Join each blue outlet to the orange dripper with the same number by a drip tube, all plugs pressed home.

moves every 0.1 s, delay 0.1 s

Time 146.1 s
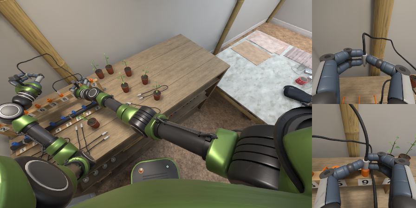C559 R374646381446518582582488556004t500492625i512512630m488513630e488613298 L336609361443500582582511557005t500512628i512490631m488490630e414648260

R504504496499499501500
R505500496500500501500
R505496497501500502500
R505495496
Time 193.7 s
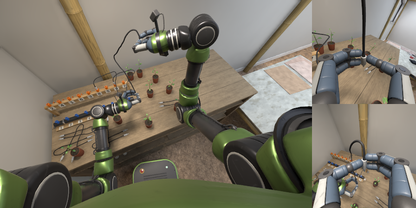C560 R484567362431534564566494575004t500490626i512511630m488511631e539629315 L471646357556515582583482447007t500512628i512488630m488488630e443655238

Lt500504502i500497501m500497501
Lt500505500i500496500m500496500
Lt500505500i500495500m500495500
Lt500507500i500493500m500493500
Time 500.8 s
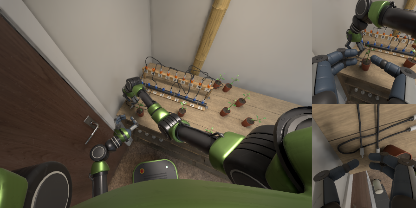C559 R453696370502599486585491447020t500481629i512518631m488518631e518635299 L460657324513517598599500486027t500522629i512478630m488478631e456640188

hold
hold
hold
hold
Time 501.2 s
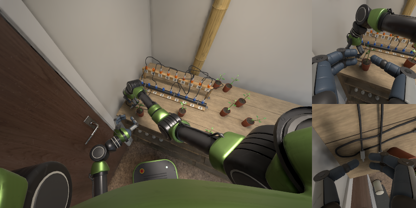C559 R453700370502599487584491447020t500481629i512518631m488518631e518635299 L460657324513517598599500486027t500522629i512478630m488478631e456640188

R498505495500497500500
R495511491500494500500
R494519489500492500500
R494523491500493501500
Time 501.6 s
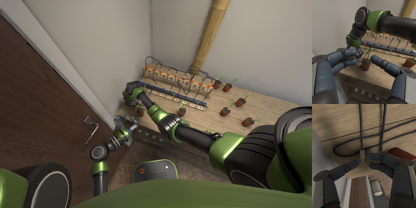C559 R452703368503599486587491451020t500481629i512518631m488518631e518635299 L460657324513517598599500486027t500522629i512478630m488478631e456640188

R497523494
R499519497
R500512499
R501507500501500500500
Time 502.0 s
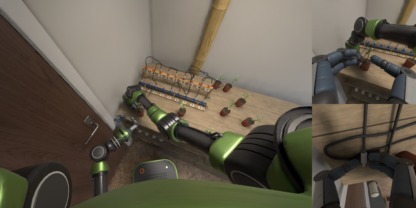C559 R451711367503599486589491455020t500481629i512518631m488518631e517634299 L460657324513517598599500486027t500522629i512478630m488478631e456640188

R503504503
R506503505
R508505507t500498502
R507506506
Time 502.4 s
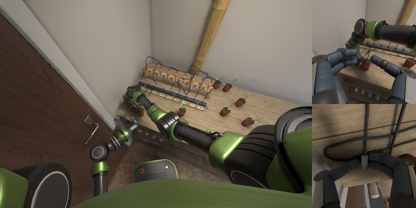C559 R451711369503599488589492455018t500482628i512518631m488518631e516633301 L460657324513517598599500486027t500522629i512478630m488478631e456640189

R506507504t500497503i500500499
hold
R505506501t500495504
Rt500495505 L500500500
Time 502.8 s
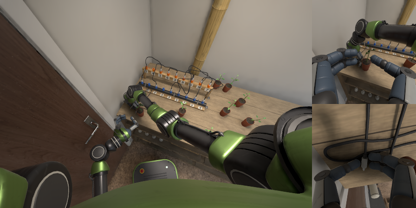C559 R452712370502599488589493455017t500484627i512518630m488518631e516632303 L460657324513517598599500486027t500522629i512478630m488478631e456640189

Rt500494505
Rt500493505
Rt500493505
Rt500492506
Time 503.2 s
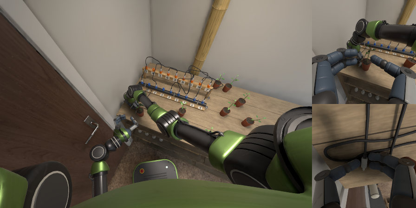C559 R452711370502599488589493455017t500484628i512518630m488518631e516632303 L459657324513517598599500486027t500522629i512478630m488478631e456640189

Rt500492506
Rt500491506
L501500501
R504506500t500490506
R504500500
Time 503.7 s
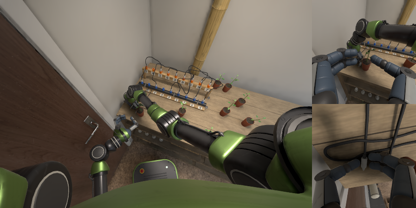C559 R452711370502599488589493455018t500483628i512518630m488518631e516632303 L459657324513517598599500486027t500522629i512478630m488478631e456640189

R504495500499501499500t500490506
R504495502499503499500t500490505
R504499503499505499500
R503506502t500496501
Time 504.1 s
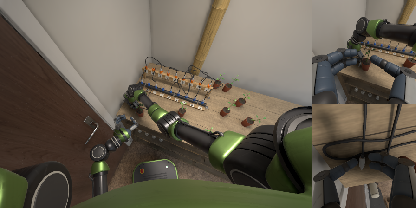C559 R453710370502599488589492455024t500477633i512518630m488518631e517633301 L460657324513517598599500486027t500522629i512478630m488478631e456640188

R502512500t500499500
R503512499t500499500
R504511498t500499501
Rt500499502
